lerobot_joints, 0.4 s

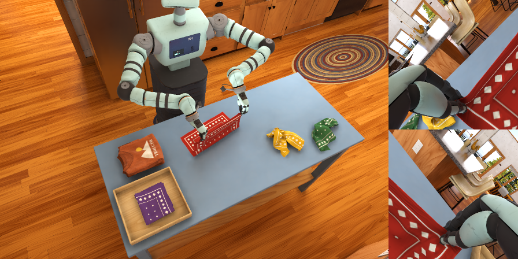R joints 76 54 -68 98 64 -69 80, 605 -134 1008, 18 4 -98, 97 19 18, 0, tips 12 32 106, 18 41 105, 3 40 106. L joints 77 54 -70 112 66 -94 112, 548 134 1008, 18 1 -98, -98 -7 -18, 0, tips 14 -34 105, 18 -43 106, 5 -40 106. Torso joints 278. Base. Camera 1203 -503 2098, -50 27 -82, 43 90 3
{"right_j1.pos": 75.5, "right_j2.pos": 53.6, "right_j3.pos": -67.6, "right_j4.pos": 98.0, "right_j5.pos": 63.6, "right_j6.pos": -68.9, "right_j7.pos": 79.7, "right_grip.pos": 0, "right_thumb_x.pos": 12.0, "right_thumb_y.pos": 31.7, "right_thumb_z.pos": 105.9, "right_index_x.pos": 18.2, "right_index_y.pos": 40.6, "right_index_z.pos": 105.0, "right_middle_x.pos": 3.4, "right_middle_y.pos": 39.9, "right_middle_z.pos": 106.4, "left_j1.pos": 76.5, "left_j2.pos": 54.1, "left_j3.pos": -70.2, "left_j4.pos": 112.1, "left_j5.pos": 65.5, "left_j6.pos": -94.0, "left_j7.pos": 111.8, "left_grip.pos": 0, "left_thumb_x.pos": 13.9, "left_thumb_y.pos": -33.5, "left_thumb_z.pos": 105.4, "left_index_x.pos": 18.4, "left_index_y.pos": -42.7, "left_index_z.pos": 105.7, "left_middle_x.pos": 5.1, "left_middle_y.pos": -40.5, "left_middle_z.pos": 106.1, "t1.pos": 278.4, "forward.pos": 0.0, "left.pos": 0.0, "turn_left.pos": 0.0}

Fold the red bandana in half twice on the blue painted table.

{"right_j1.pos": 75.8, "right_j2.pos": 49.5, "right_j3.pos": -67.5, "right_j4.pos": 90.1, "right_j5.pos": 61.3, "right_j6.pos": -64.8, "right_j7.pos": 75.5, "right_grip.pos": 0, "right_thumb_x.pos": 14.9, "right_thumb_y.pos": 57.3, "right_thumb_z.pos": 95.3, "right_index_x.pos": 15.8, "right_index_y.pos": 26.8, "right_index_z.pos": 98.8, "right_middle_x.pos": 4.3, "right_middle_y.pos": 31.3, "right_middle_z.pos": 101.6, "left_j1.pos": 76.4, "left_j2.pos": 52.7, "left_j3.pos": -70.6, "left_j4.pos": 105.6, "left_j5.pos": 61.8, "left_j6.pos": -88.1, "left_j7.pos": 106.7, "left_grip.pos": 0, "left_thumb_x.pos": 15.1, "left_thumb_y.pos": -57.0, "left_thumb_z.pos": 95.3, "left_index_x.pos": 16.0, "left_index_y.pos": -27.3, "left_index_z.pos": 98.5, "left_middle_x.pos": 4.3, "left_middle_y.pos": -32.3, "left_middle_z.pos": 101.5, "t1.pos": 278.9, "forward.pos": 0.0, "left.pos": 0.0, "turn_left.pos": 0.0}
